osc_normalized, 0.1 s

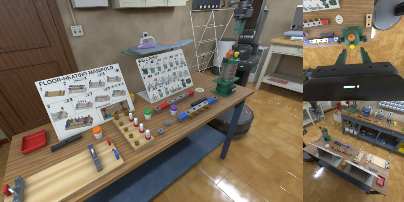R 629 85 1177, 0 -1 -100, -99 16 0, 43. Base. Camera 1655 383 1297, -59 -61 -52, -70 71 -4

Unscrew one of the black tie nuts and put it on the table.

[0.029, -0.003, -0.033, 0.003, -0.006, -0.007, 0.22, 0.000, 0.000, 0.000]
